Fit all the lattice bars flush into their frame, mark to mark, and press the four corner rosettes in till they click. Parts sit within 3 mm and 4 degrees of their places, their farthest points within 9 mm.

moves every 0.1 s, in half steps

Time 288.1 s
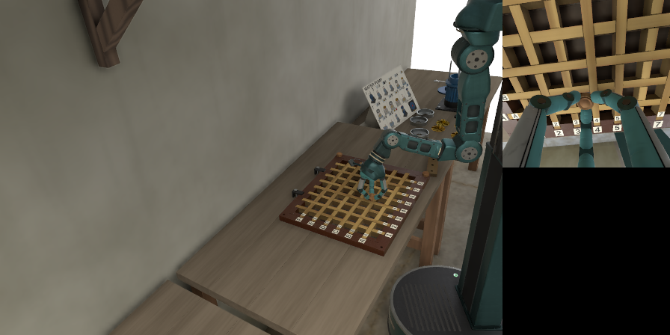C532 R589753577500600501594499533020t500481651i514508652m484509651e670706575

R465500371498462502500
R471500368498460502500
R478500367498462502500
R488500369498462500500
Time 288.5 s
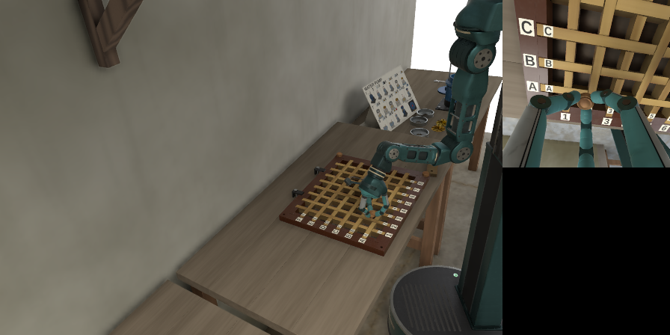C532 R583753551500600501582500557020t500481651i514508652m484509651e661707575

R497500372498462500500
R504502383498464500500
R505506400498470500500
R505514426498478500500
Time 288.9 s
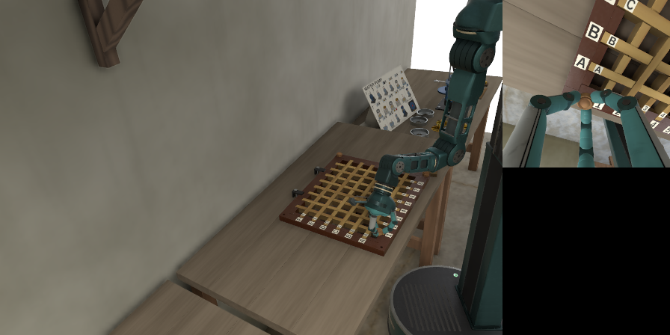C532 R583754527500600501565499576020t500481651i514508652m484509651e653706570

R504518450498486500500
R500514474498492500500
R499506492
hold
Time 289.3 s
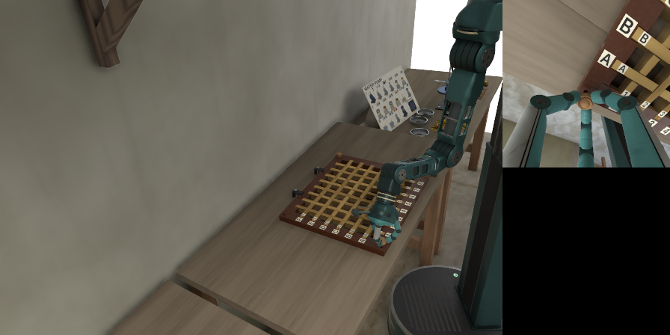C532 R584756520500600500560499580020t500481651i514508652m484509651e650705568

hold
hold
hold
R498504500498500502500
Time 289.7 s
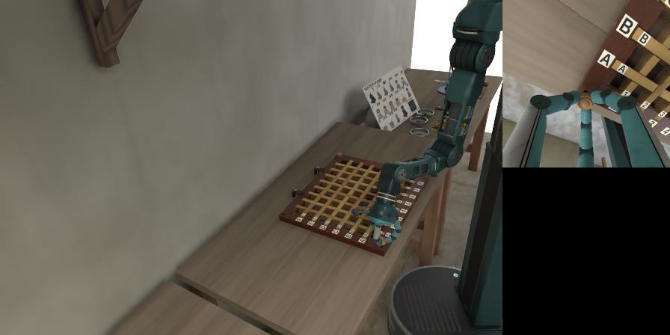C532 R584756520500600500560500580020t500481651i514508652m484509651e651705568

R496510501
R498514502
R498514502
R500510500
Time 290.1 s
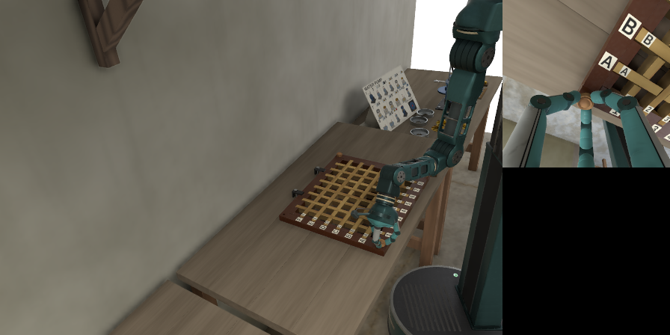C532 R583759520500600499560501580019t500481651i514508652m484509651e651705568

hold
hold
hold
hold
R500508502t500524486i470483478m529483479
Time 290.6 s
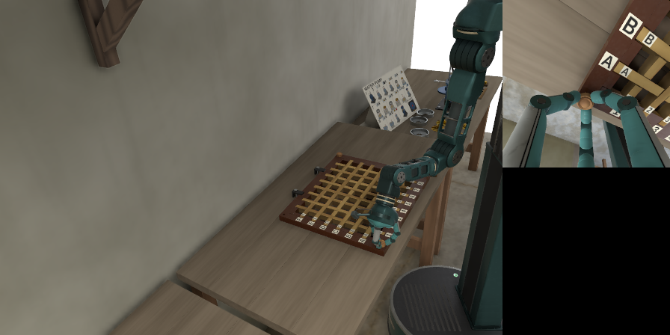C532 R583759520500600499560501580020t500481651i514508652m484509651e651705568

R500514502t500509496i489494494m511493494
R500514502t500499500i501500500m500500501
R500508502t500499500m499500500
Rt500499500i501501500m499501500
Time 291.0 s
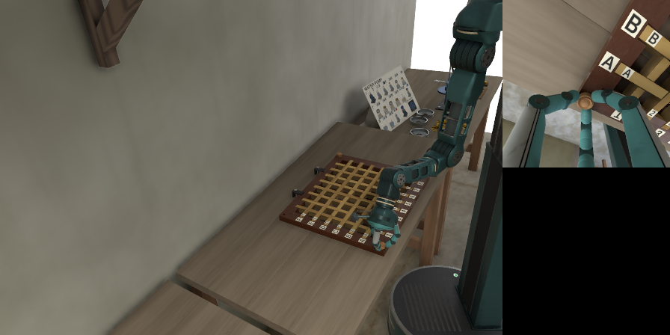C532 R583762520500600499560501580024t500479652i516509652m482511652e651705568

Rt500498499i501501499m499501499
Ri502501499m499501499
Rt500498500
Rt500499500i501501500
